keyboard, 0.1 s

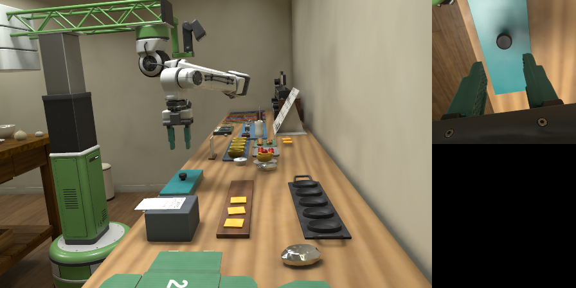R -137 229 1165, 0 100 0, 99 0 -13, 44. Base. Camera 386, -1 20 98, 100 6 0

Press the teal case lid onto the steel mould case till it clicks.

esc
